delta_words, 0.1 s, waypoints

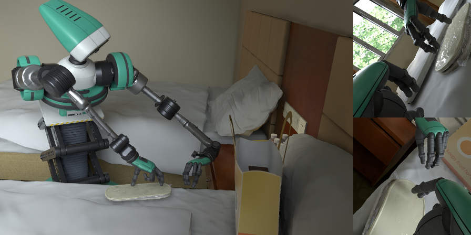R -84 769 1311, 5 100 1, 99 -5 12, 96, tips 15 -12 123, 24 106 124, 6 107 126, -10 40 66, -22 39 60. L 101 775 1333, -16 73 -66, 67 58 47, 25, tips 15 -27 124, 24 -67 126, 6 -67 125, -10 -40 66, -21 -39 59. Camera 819, 2 34 94, 100 -5 0

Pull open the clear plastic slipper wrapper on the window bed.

R right 10 down 5 away 5 cw 5 tipright 3t500500500i500500500m500500500r500500500l500500500 L right 0 tipaway 0t500501501m500499500r500500499l500500500
